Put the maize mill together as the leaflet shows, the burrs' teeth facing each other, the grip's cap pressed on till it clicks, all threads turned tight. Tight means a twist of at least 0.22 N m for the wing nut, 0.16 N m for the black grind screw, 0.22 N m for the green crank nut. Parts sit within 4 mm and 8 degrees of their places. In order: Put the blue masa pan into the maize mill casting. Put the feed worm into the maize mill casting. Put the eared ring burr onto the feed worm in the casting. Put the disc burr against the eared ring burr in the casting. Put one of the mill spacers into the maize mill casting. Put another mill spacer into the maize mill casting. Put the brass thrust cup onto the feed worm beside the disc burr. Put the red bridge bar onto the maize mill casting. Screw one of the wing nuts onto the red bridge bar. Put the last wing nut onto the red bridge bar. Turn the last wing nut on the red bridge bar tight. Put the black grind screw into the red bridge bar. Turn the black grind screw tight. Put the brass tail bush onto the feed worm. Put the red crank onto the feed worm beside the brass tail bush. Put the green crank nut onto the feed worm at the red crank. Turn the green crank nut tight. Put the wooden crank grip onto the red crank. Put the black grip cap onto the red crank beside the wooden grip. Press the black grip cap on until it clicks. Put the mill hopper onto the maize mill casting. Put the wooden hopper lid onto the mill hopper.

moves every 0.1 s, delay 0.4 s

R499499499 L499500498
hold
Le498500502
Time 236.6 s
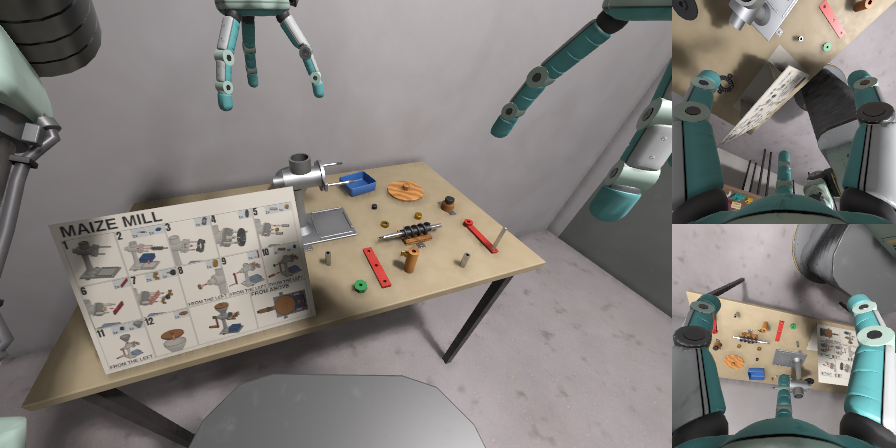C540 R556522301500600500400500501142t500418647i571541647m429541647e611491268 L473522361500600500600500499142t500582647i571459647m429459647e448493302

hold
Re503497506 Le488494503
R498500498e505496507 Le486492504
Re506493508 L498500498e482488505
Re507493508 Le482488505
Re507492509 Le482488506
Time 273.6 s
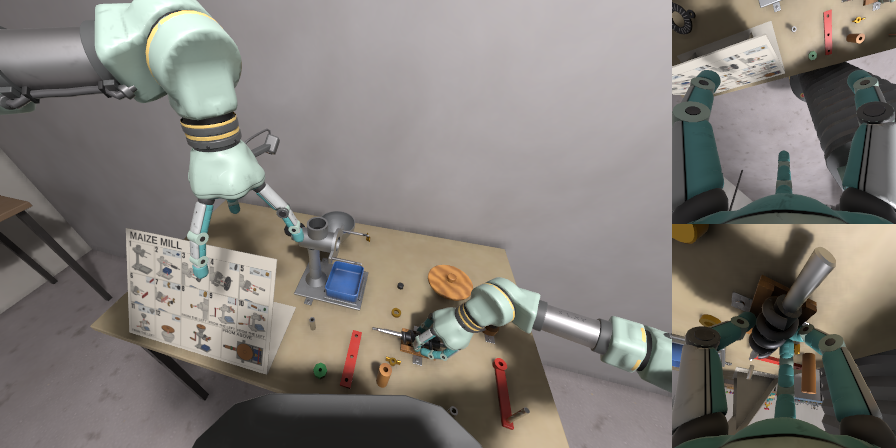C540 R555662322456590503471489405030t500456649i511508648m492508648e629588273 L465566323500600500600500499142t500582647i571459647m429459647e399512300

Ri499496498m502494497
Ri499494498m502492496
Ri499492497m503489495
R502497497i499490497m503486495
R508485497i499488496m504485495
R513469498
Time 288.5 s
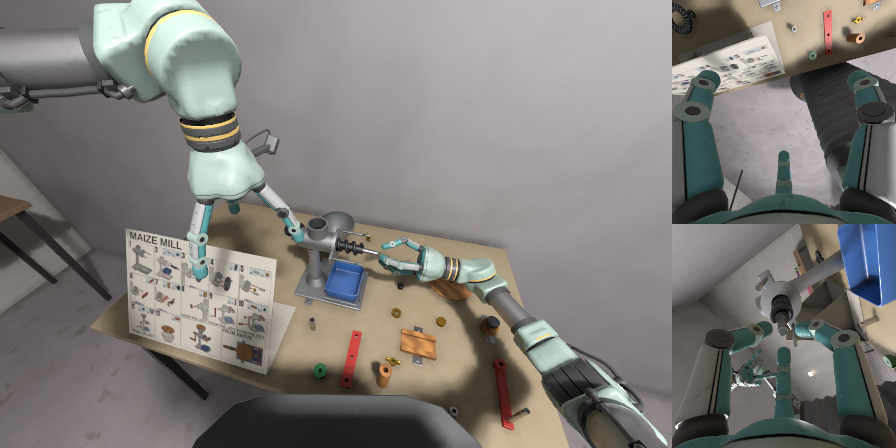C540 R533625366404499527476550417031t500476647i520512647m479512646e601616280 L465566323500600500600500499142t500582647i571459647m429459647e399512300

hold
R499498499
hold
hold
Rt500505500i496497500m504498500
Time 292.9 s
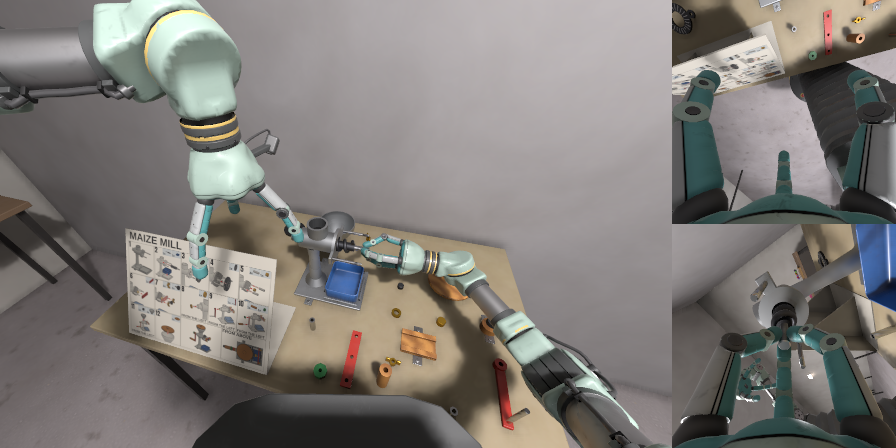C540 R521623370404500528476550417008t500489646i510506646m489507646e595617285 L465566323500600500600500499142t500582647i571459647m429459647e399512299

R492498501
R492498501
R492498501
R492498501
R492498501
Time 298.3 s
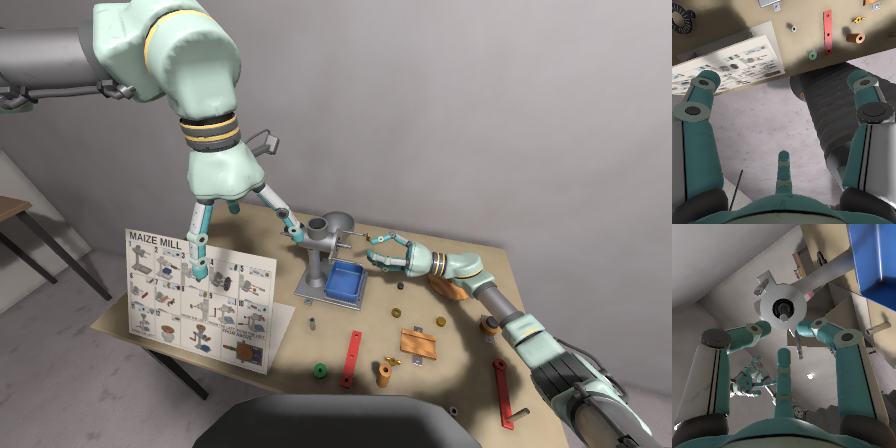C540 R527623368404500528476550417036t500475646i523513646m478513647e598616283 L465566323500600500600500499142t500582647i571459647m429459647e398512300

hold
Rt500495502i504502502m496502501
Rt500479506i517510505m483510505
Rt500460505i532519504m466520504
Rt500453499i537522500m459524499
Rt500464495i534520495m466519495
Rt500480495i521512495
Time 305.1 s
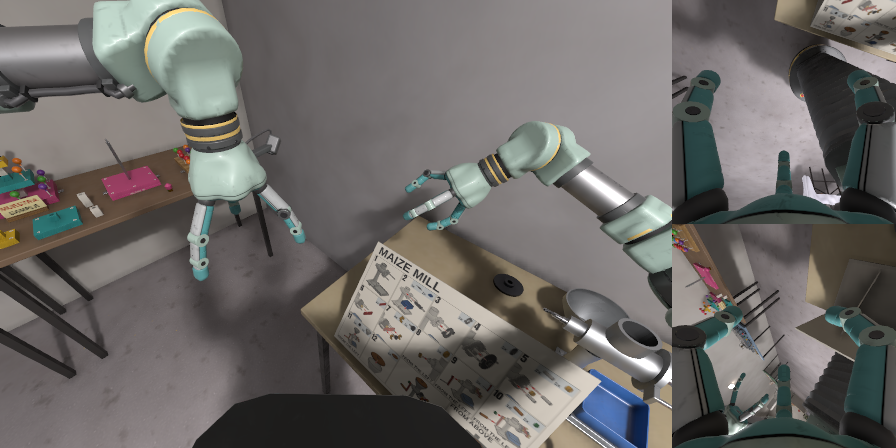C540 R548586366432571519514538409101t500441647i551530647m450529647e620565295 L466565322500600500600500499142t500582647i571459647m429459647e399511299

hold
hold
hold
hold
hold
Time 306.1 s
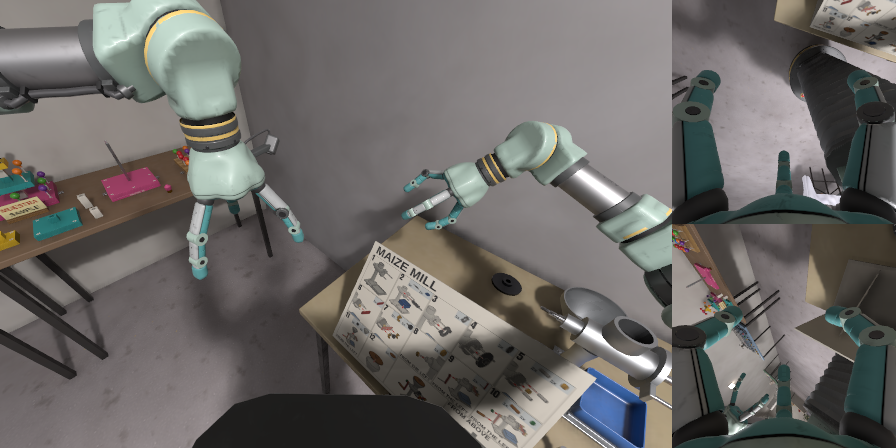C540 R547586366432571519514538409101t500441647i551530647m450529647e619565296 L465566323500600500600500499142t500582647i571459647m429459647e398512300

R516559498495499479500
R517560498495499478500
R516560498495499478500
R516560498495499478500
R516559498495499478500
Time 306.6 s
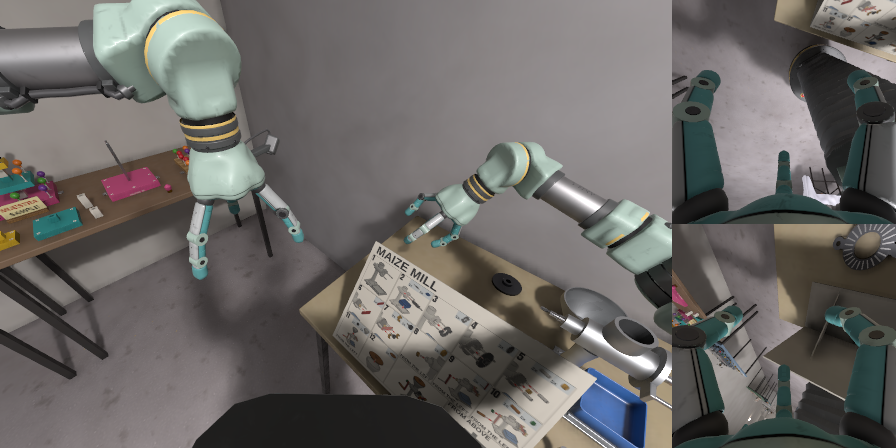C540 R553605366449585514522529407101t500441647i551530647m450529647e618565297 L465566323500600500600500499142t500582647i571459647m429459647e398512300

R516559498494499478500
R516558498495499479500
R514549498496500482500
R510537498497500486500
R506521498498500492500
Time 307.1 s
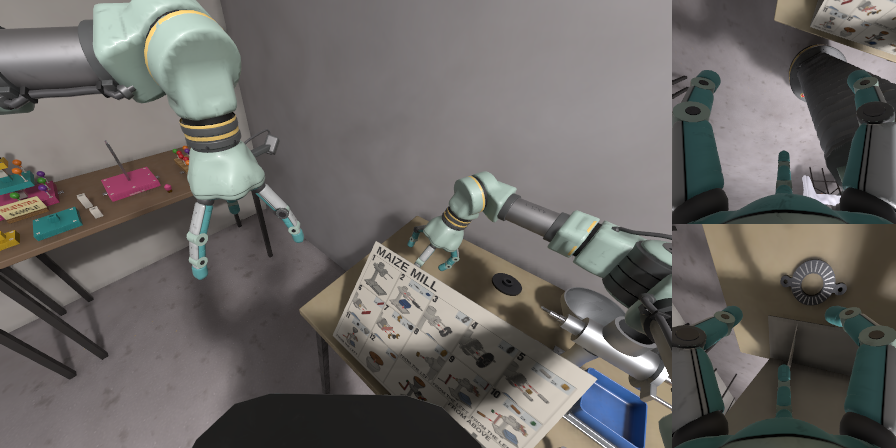C540 R561632365478597506531513406101t500441647i551530647m450529647e612568301 L465566323500600500600500499142t500582647i571459647m429459647e399511299

hold
hold
hold
hold
hold
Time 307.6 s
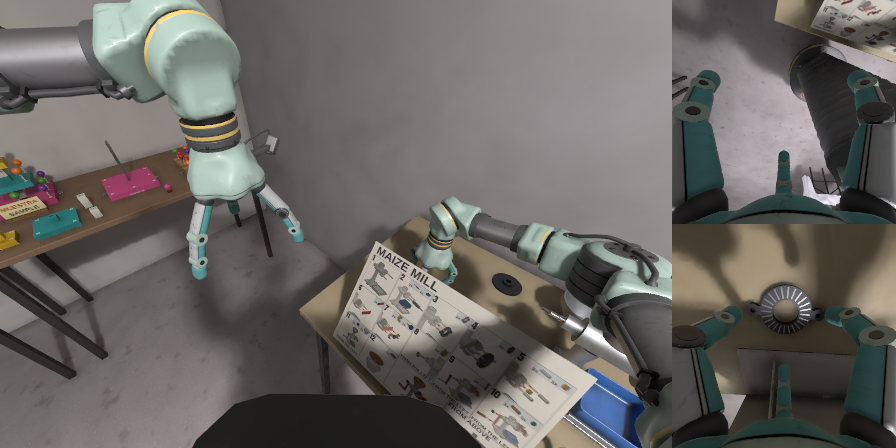C540 R566650365500600500533500405101t500441647i551530647m449529647e604573306 L465566323500600500600500499142t500582647i571459647m429459647e399511299

R500498500
hold
hold
R500498499
hold
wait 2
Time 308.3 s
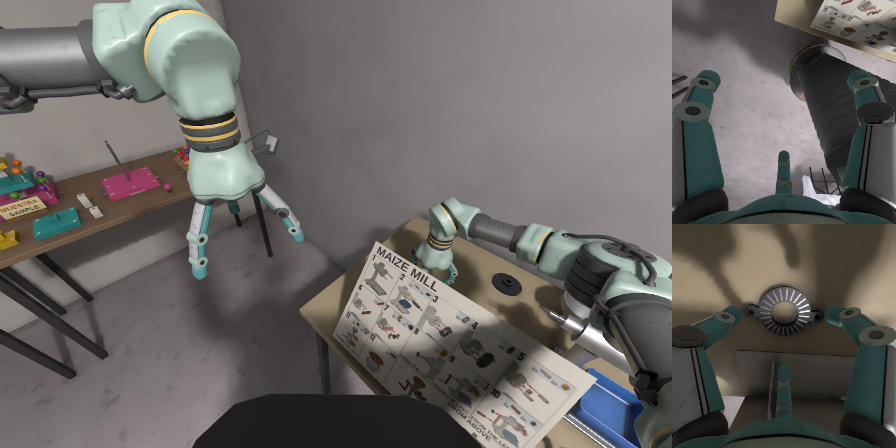C540 R567650365500600500533500406101t500441647i551530647m449529647e603574307 L465566323500600500600500499142t500582647i571459647m429459647e399511299

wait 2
R500513498500500499500
R500527497
R500540497
R500541498
R500533498
R500523498
R500511498
R500504498
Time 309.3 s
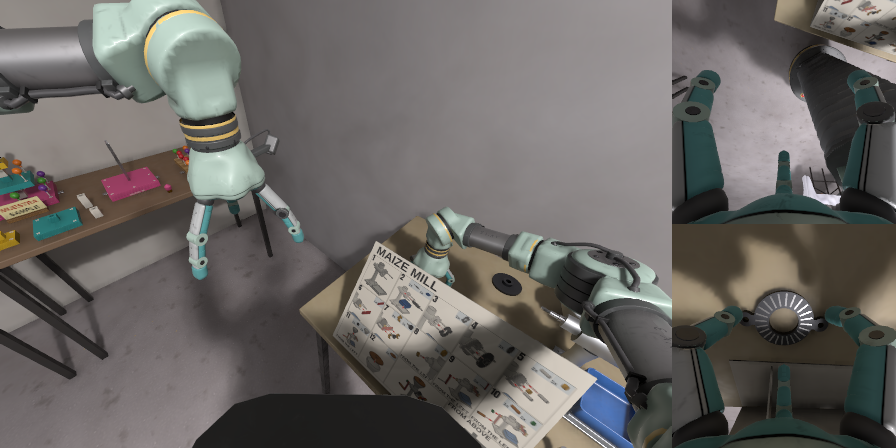C540 R567659365501600500533499406101t500441647i551530647m449529647e602578307 L465566323500600500600500499142t500582647i571459647m429459647e399511299

hold
hold
R500500499
Rm499501500
Rt500506500i496497500m505497500
hold
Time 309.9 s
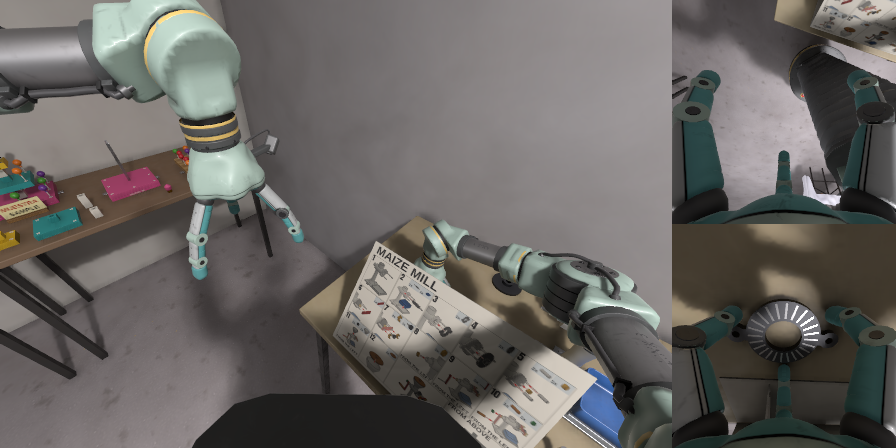C540 R567667365500600500533500406101t500441647i551530647m450529646e599584306 L465566323500600500600500499142t500582647i571459647m429459647e399511299

Ri496497500
R500499499i495497500m505497500
Rm505497500
Rt500496500i495497500
Ri495497500m505497500
hold
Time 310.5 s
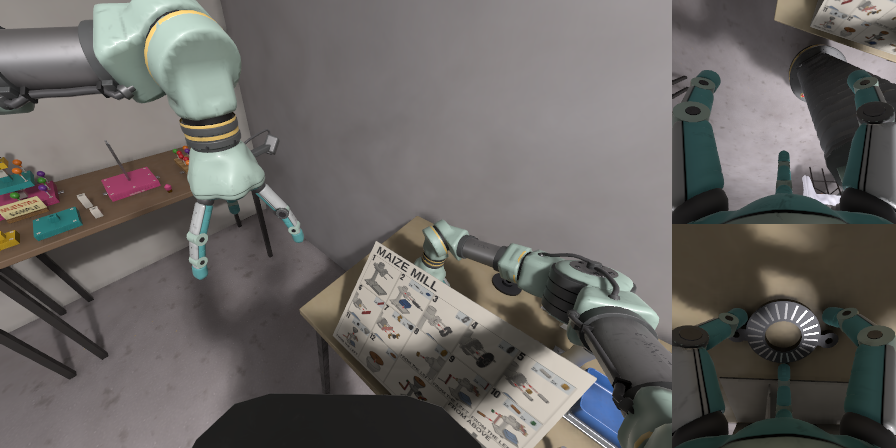C540 R567667365500600500533499405093t500447647i548527646m452528646e599584306 L465566323500600500600500499142t500582647i571459647m429459647e399512300

Ri495497500m505497500
Ri496498500m501500501
Rt500502500i499500500m501499500
Rt500512500i488493499m513493499
Rt500522498i476486494m525486495
Rt500527495i468482489m533481490
hold
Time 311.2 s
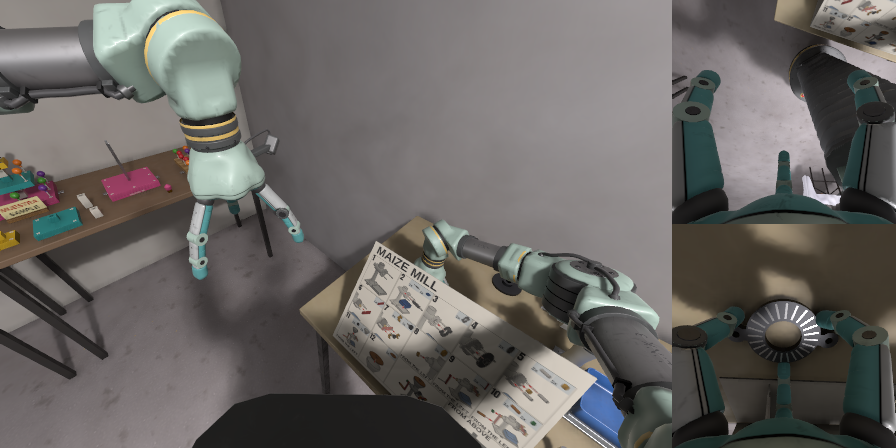C540 R567667365501600500533499406087t500443647i541524646m457525646e599584306 L465566323500600500600500499142t500582647i571459647m429459647e399512300

Rt500522496
Rt500519497i477485493m525484492
Rt500515497i478486492m523486492
R500503499t500516497
R500503498
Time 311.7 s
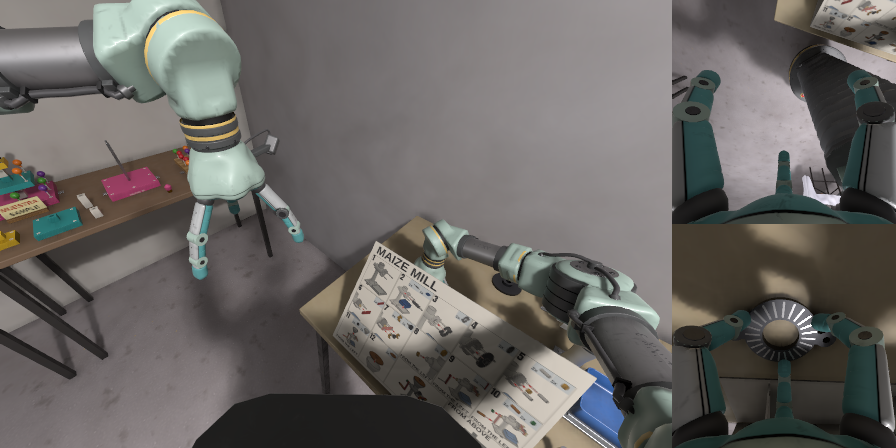C540 R567666365501600500533500405072t500452646i534521645m463523646e599583307 L465566323500600500600500499142t500582647i571459647m429459647e399512300

R500502498
hold
R500501497
hold
R500500498
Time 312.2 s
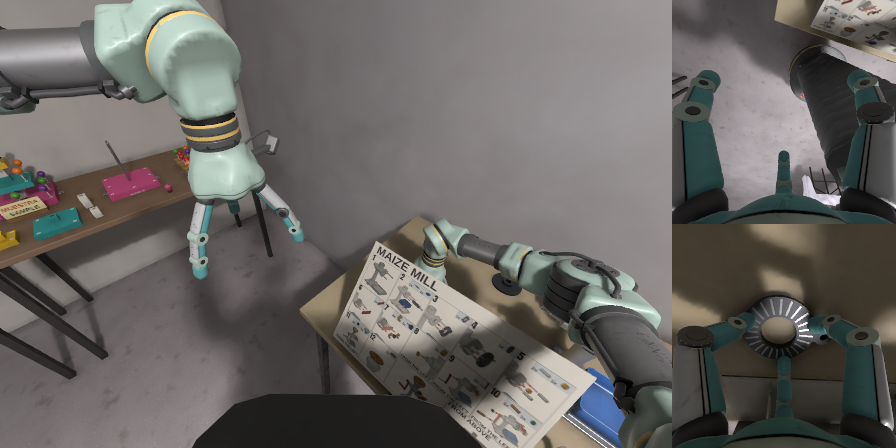C540 R567666365500600500533500406065t500456646i532519645m466520645e599583307 L465566323500600500600500499142t500582647i571459647m429459647e399512300

hold
hold
hold
R500500498
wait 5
R500485498
R500470498
R499449499501502504500
R497436498501504508500t500518496i480486492
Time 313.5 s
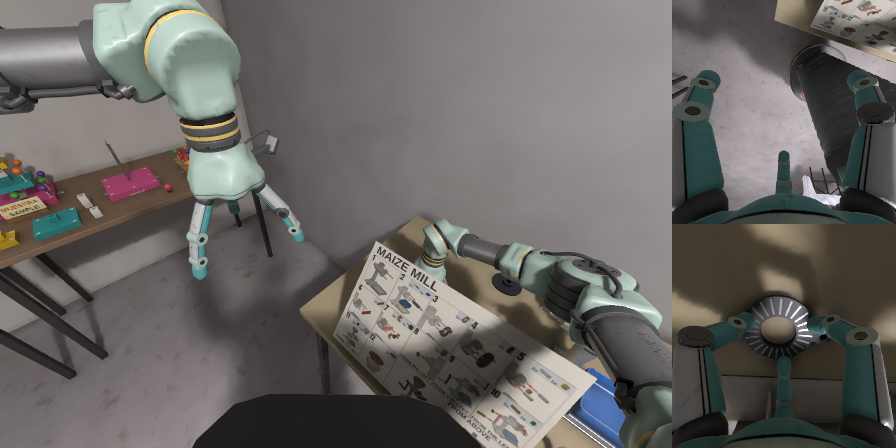C540 R567666365500600500533500406065t500455646i532519645m466520646e599583306 L465566323500600500600500499142t500582647i571459647m429459647e399512299

R495429497500507514500
R492429496499509518500
R491431496498510521500
R491433496498510522500
R491433497497510522500
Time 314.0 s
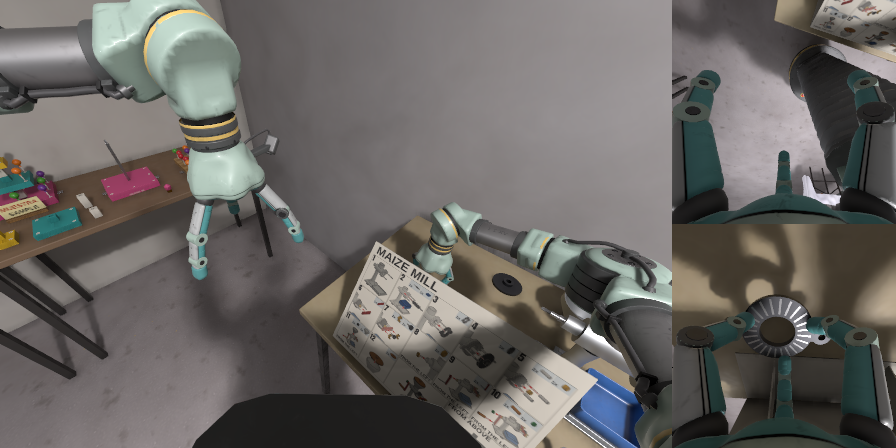C540 R566650364495600501530502405064t500455646i531519645m467520646e604576305 L465566322500600500600500499142t500582647i571459647m429459647e399511299

R492434497496510522500
R491434497496510522500i480486492m520485492
R491434496495510523500
R491435496495510523500
R491436496494509522500
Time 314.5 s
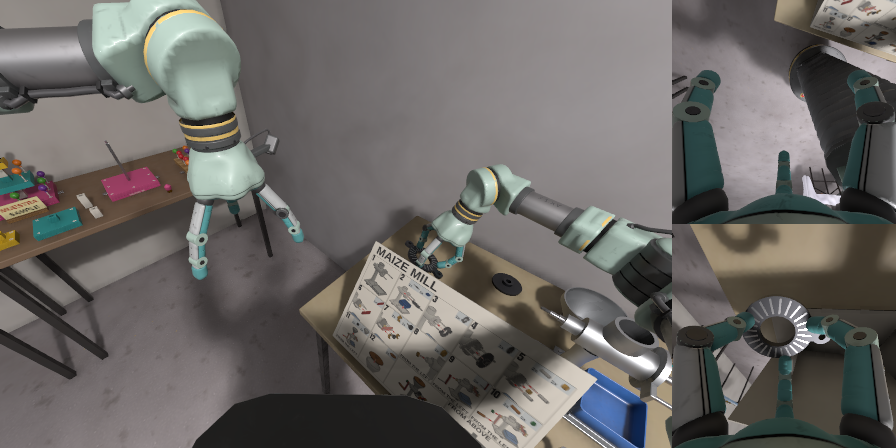C540 R562622363466594501515506401064t500455646i531519646m468520646e614567300 L465566323500600500600500499142t500582647i571459647m429459647e398511299

R492445496495507519500
R494456497496505514500
R496473497497503509500
Rt500519496i481485492m520484492
hold
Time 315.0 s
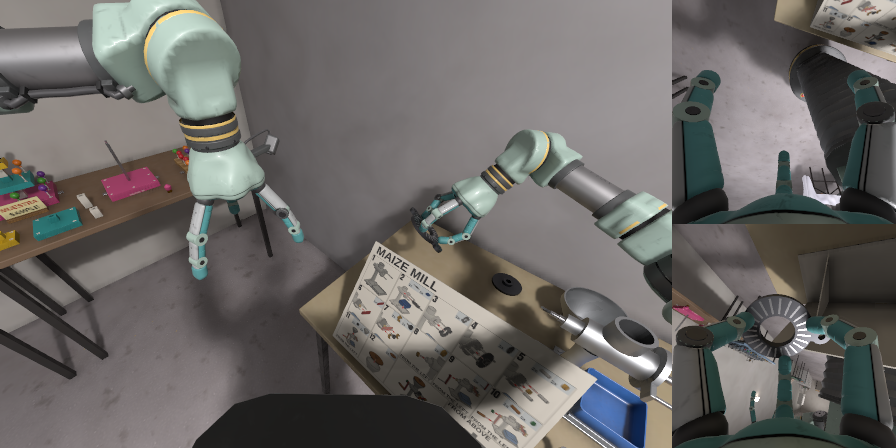C540 R557594362437578501499501400064t500454646i531519646m467520646e618562297 L465566323500600500600500499142t500582647i571459647m429459647e398511299

hold
hold
hold
Rm518484492
hold
R498498498
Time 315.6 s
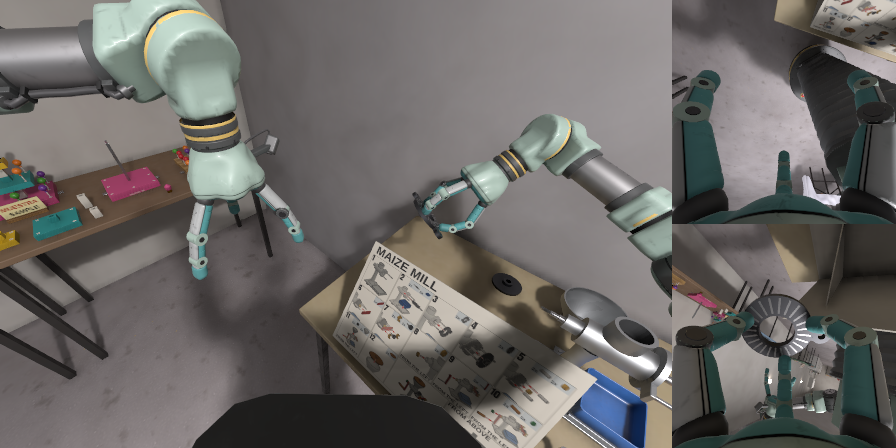C540 R556586362430571501496497400064t500454646i532518646m468520646e619561296 L465566323500600500600500499142t500582647i571459647m429459647e398511299

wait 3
B500500499
Ri482485492m518483492 B499497491
B496493477
B493488459
B491484445
B489481435
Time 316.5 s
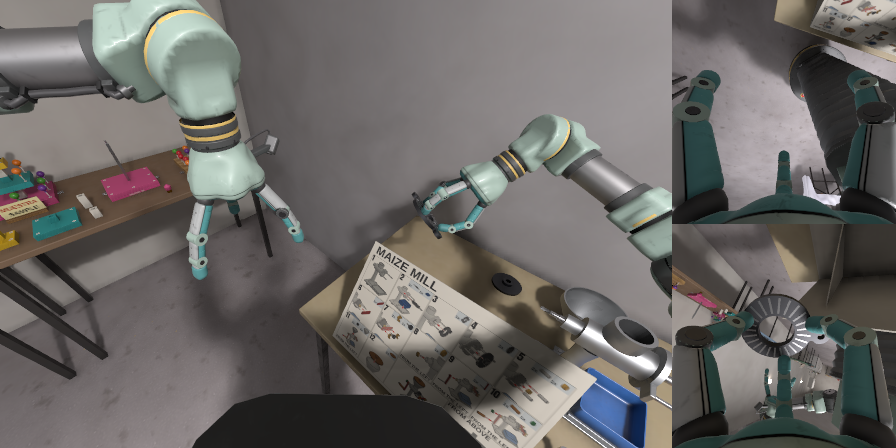C540 R556586362430571501496497400064t500453646i531518646m467519646e619561296 L465566323500600500600500499142t500582647i571459647m429459647e398511299

B488479430
B488479429
R498498498 B489481433
B490484442
B492487455
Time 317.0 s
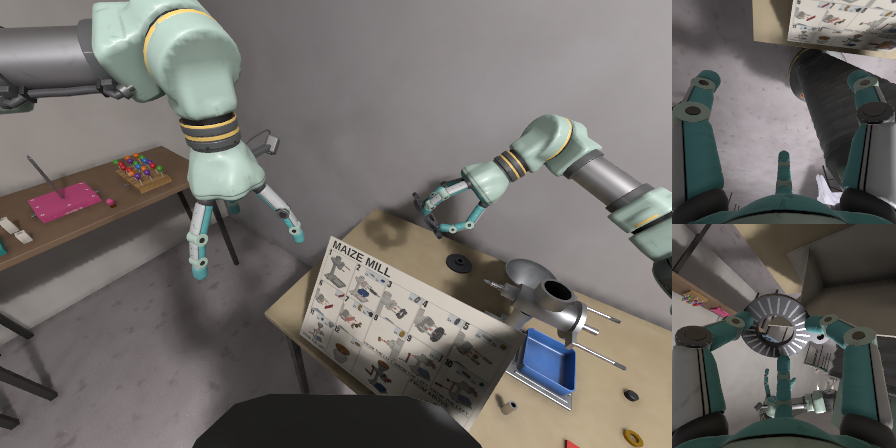C540 R556586361430571501496497400064t500453646i531517646m467518646e617561299 L465566322500600500600500499142t500582647i571459647m429459647e396511297

B495491472
Rt500521495i483485492m517483492 B498496487
B502496488
B504490476
B506483458
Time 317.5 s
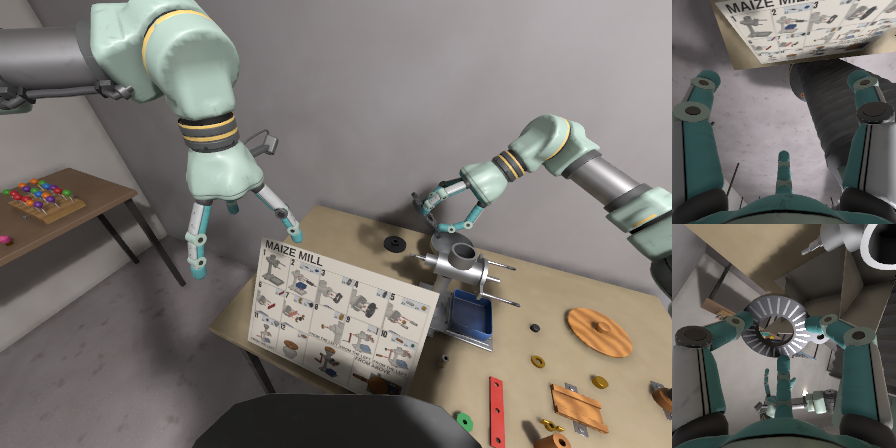C540 R555586362429571501496497400064t500453646i531517646m467518646e617561298 L464565323500600500600500499142t500582647i571459647m429459647e396512299

B507477444
B509473434
Rt500523495i485485493 B509471429
B509471429
B508474435
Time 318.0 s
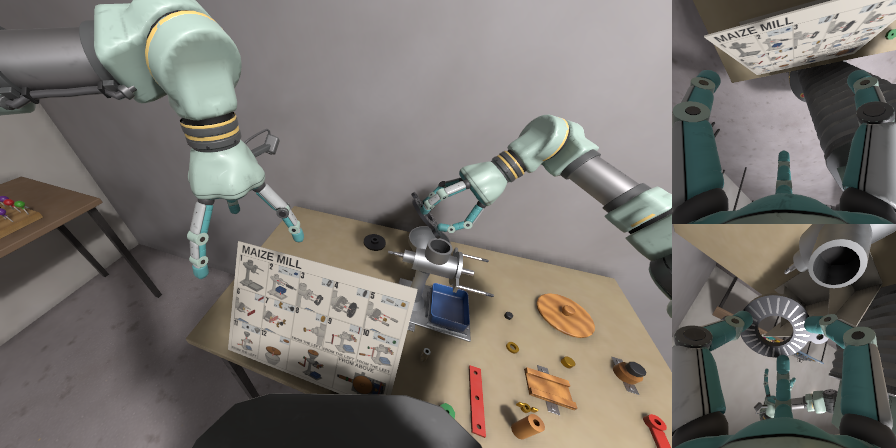C540 R557586362430572501496497400064t500452646i531517645m467518646e619561298 L465566323501600500600499499142t500582647i571459647m429459647e399512297

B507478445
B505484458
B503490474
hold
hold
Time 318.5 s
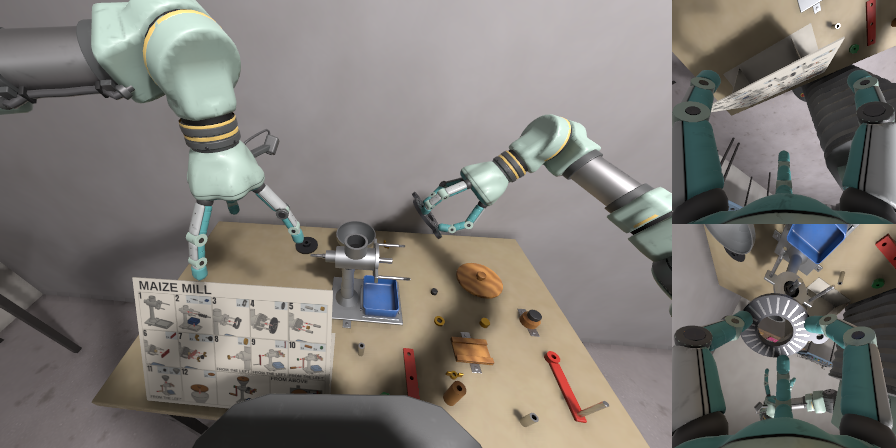C540 R555586361429571501496497400064t500452646i531517646m467518646e615561297 L464566322499600500600501499142t500582647i571459647m429459647e394511296

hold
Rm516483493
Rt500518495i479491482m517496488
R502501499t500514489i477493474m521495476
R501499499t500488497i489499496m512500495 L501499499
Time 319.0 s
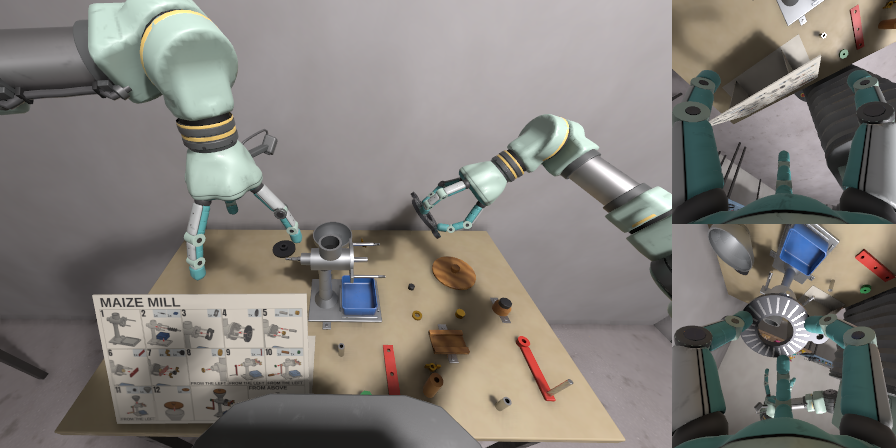C540 R555586362430571501496497400061t500453646i531517646m469515645e619561296 L464566323500600500600500499142t500582647i571459647m429459647e397512299

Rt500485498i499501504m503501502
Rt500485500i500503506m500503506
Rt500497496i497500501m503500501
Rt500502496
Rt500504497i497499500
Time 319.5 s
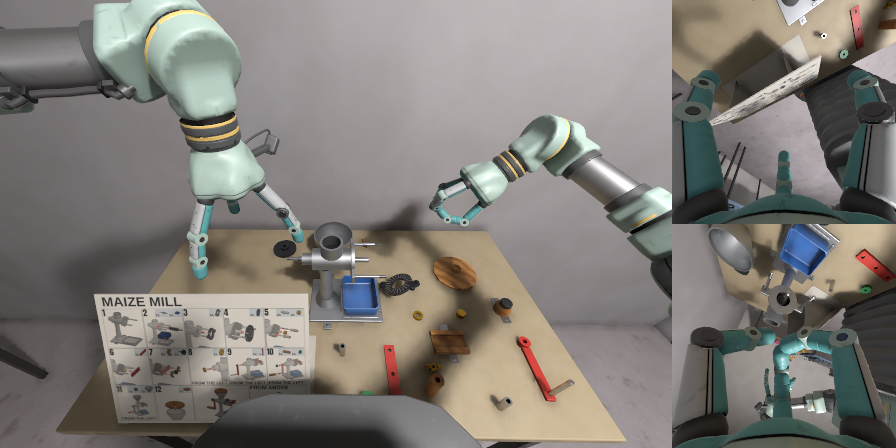C540 R556586362430571501496497400009t500475636i506501629m493501629e619561296 L465566323500600500600500499142t500582647i571459647m429459647e398512299

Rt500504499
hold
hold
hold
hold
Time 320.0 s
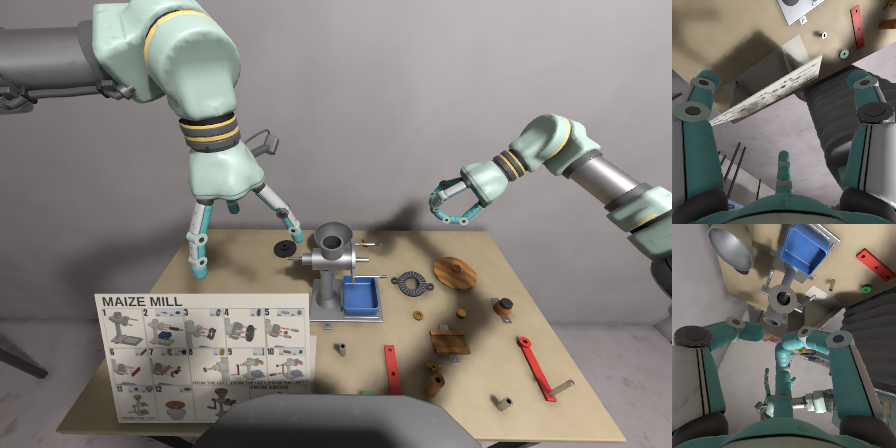C540 R556585362430571501496497400014t500469633i506502633m493502634e619561296 L465566323500600500600500499142t500582647i571459647m429459647e398512299

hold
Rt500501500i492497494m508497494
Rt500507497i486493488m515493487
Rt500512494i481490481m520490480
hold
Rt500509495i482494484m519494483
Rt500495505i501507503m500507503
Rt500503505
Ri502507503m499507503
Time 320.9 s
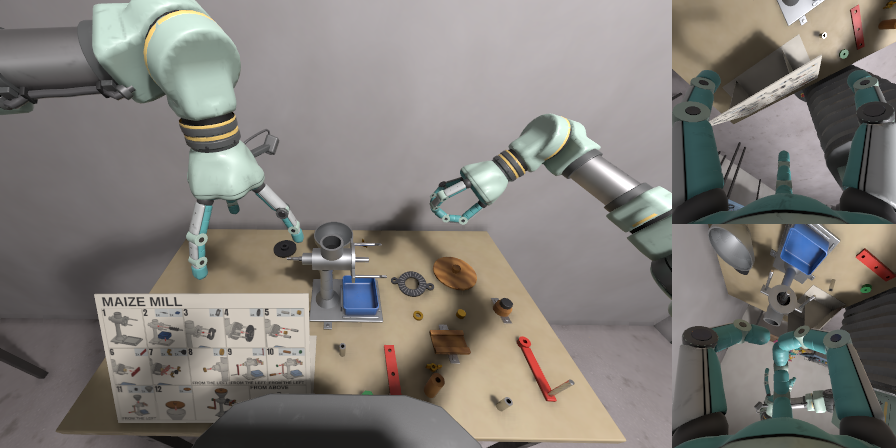C540 R556585362430571501496497400007t500477630i505498631m494497631e619561296 L465566323500600500600500499142t500582647i571459647m429459647e398512299

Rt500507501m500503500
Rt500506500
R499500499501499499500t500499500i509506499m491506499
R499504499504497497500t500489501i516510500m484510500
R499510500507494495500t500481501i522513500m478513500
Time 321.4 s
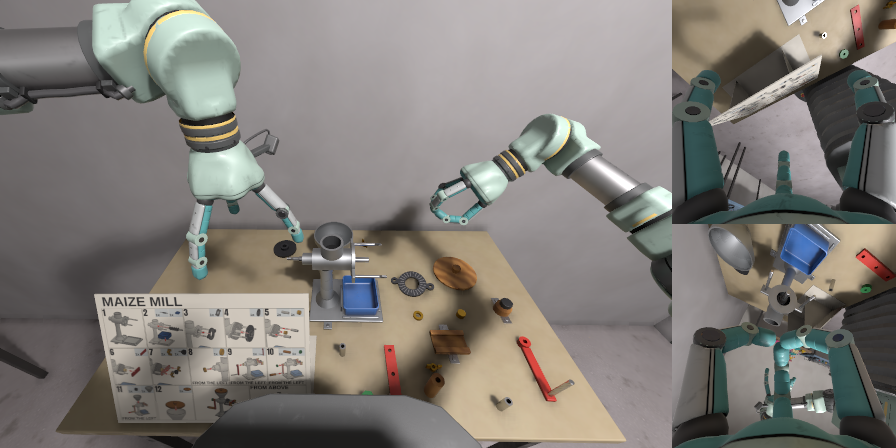C540 R556585362430571501496497400005t500483632i507501633m493501633e619561296 L465566323500600500600500499142t500582647i571459647m429459647e398512299

R500516501511490492500t500481506i524514511m476514511
R500521501513487490500t500475513i523514513m477514513
R500523502515485489500t500476511i523514511m477514511
R500523502515484489500t500478507i517511505m483511505
R500524502514483488500
